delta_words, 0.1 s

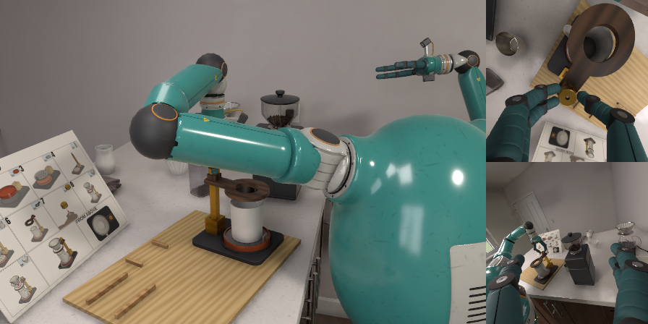R 438 187 1277, -100 7 -5, -3 30 95, 126, tips 0 -75 146, 12 74 147, -12 74 147. L -73 371 967, 0 100 0, 2 0 -100, 25, tips 0 24 145, 12 -18 146, -12 -19 146. Base. Camera 579, 0 35 94, 100 1 0

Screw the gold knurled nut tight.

L left 1 up 1 ccw 27 open 2t500499500i500496500m500497500 B500500500
